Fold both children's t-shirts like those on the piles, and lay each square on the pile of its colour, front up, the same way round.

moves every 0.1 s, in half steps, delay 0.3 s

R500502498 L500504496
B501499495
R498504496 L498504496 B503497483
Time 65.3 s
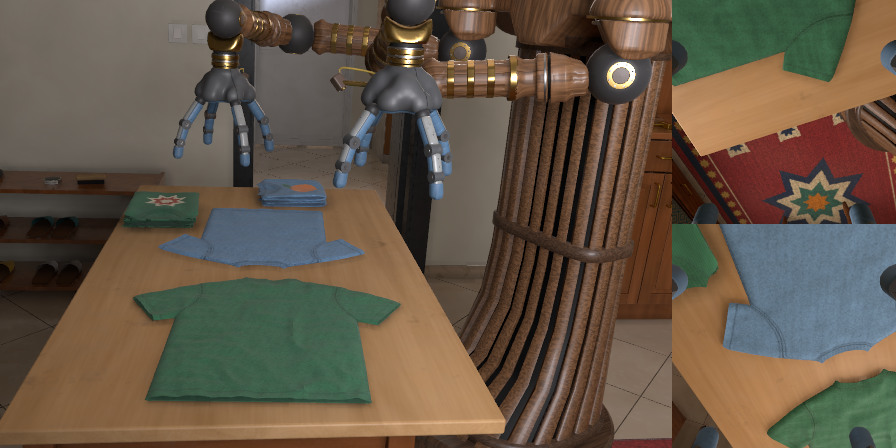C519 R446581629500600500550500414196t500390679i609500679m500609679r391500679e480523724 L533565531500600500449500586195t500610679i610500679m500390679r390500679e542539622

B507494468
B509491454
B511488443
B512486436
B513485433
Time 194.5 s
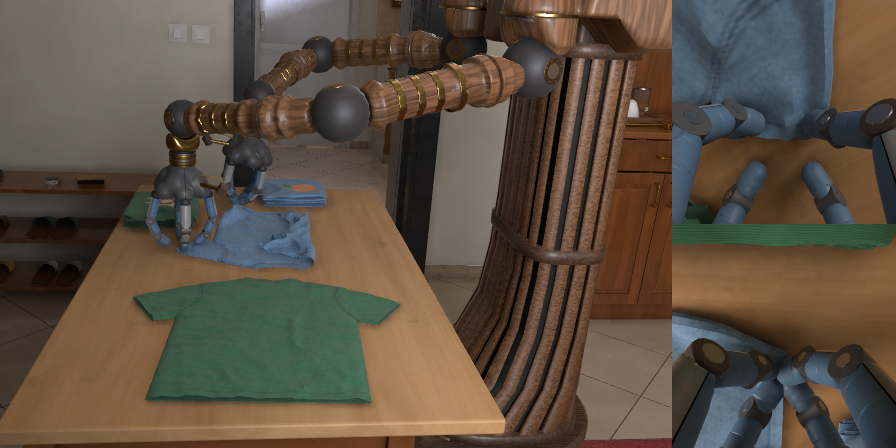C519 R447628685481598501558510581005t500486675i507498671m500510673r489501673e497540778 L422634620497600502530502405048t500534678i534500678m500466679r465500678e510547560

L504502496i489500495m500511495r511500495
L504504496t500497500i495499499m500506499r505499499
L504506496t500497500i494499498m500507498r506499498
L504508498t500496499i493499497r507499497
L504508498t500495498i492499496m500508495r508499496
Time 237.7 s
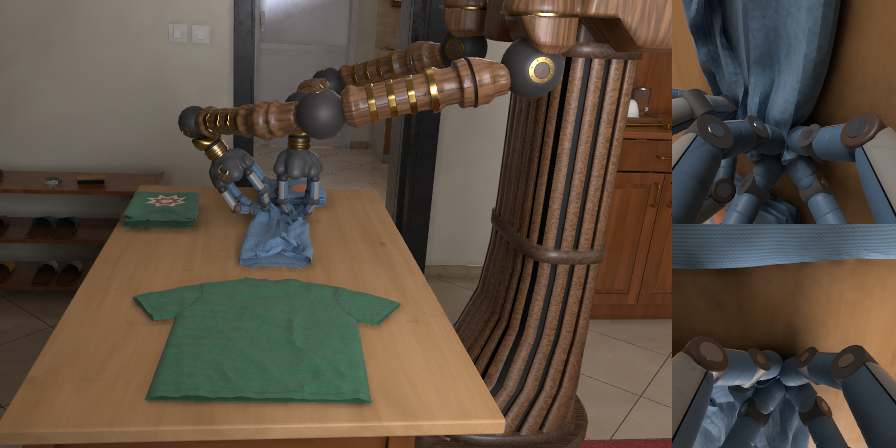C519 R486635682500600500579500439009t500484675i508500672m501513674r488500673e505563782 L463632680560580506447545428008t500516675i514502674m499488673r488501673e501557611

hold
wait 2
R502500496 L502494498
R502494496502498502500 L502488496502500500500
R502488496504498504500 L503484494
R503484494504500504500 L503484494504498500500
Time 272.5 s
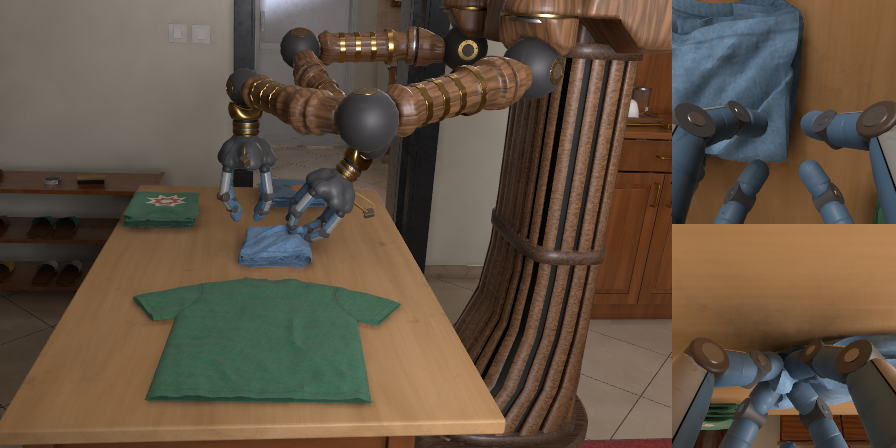C519 R488632635441580494450458424010t500485675i514499674m500515674r484499675e485532720 L460616626502600500435501424046t500533679i533500679m500467679r467500679e521546541

L509522513
L507522509
L505524507
L506526505
L506526503
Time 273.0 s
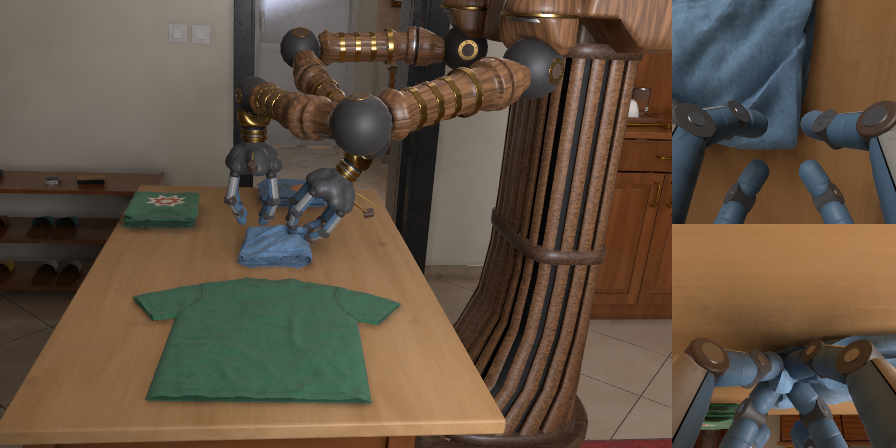C519 R488631635441580494450458424010t500485675i514499674m500515674r484499675e485532720 L462622634500600500435500424046t500533679i533500679m500467679r467500679e519549546

L504516500
L502506498
hold
hold
L502508498
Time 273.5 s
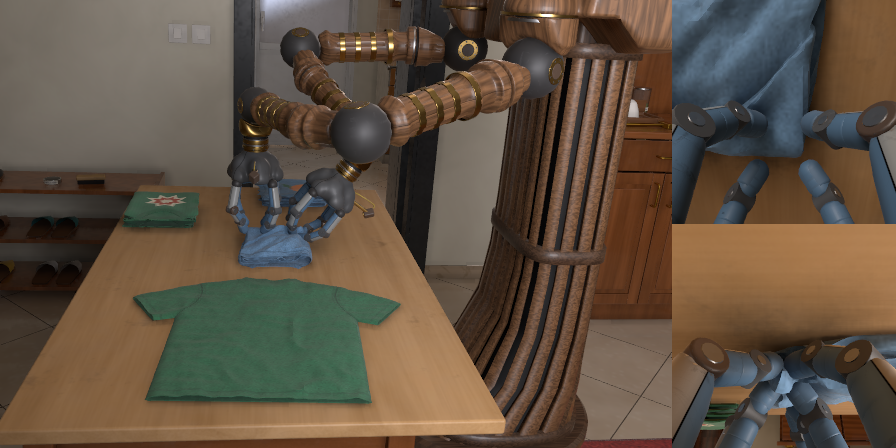C519 R488631635441580494450458424010t500485675i514499674m500515674r484499675e485532720 L462627635500600500435500424046t500533679i533500679m500467679r467500679e519553547

L504516496
L504520496
L504516498
L502510498
hold
L502502498
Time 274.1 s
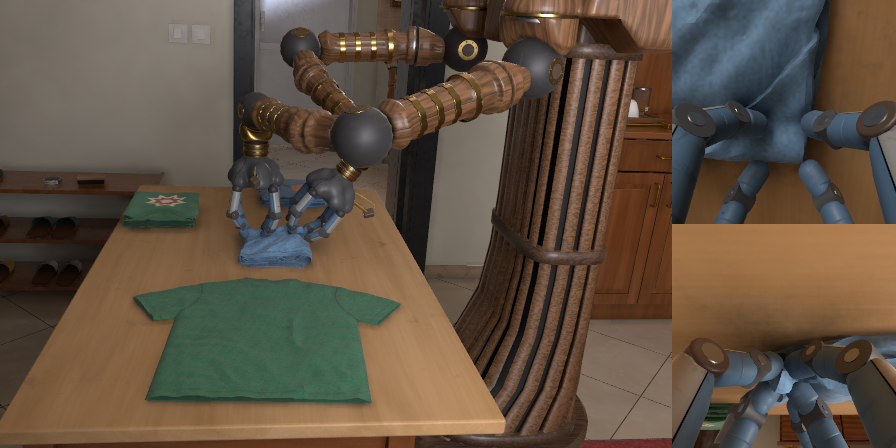C519 R488631635441580494450458424010t500485675i514499674m500515674r484499675e485532720 L463630635500600500435500424046t500533679i533500679m500467679r467500679e519554547

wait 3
L502504498i501499500
hold
L502504498
L502504498i501500500
L502506498
hold
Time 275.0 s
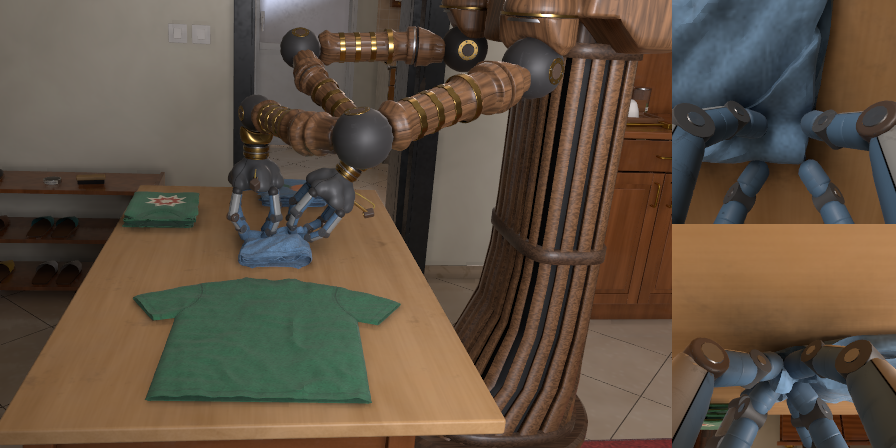C519 R488631635441580494450458424010t500485675i514499674m500515674r484499675e485532720 L463631635500600500435500424046t500533679i533500679m500467679r467500679e520555547

L502504498
L502504498
L502506498
Lt500498500i499500501m500501500r501500500
Lt500496498i497500499m500504498r504500498
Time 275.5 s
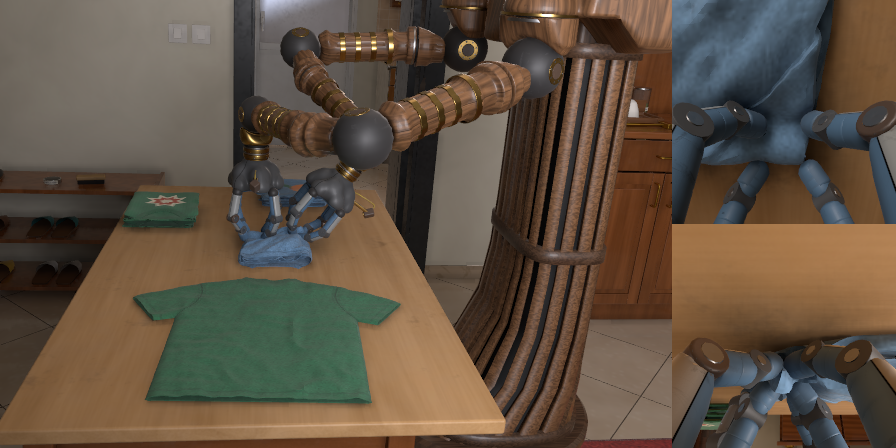C519 R488631635441580494450458424010t500485675i514499674m500515674r484499675e485532720 L463632635500600500435500424046t500533679i533500678m500467679r467500679e520556547

L502504498t500494497i493500497m500509496r509500496
L502506498t500493497i491500496m500510496r510500496
hold
hold
Lt500500501i499500500m500501500r500500501
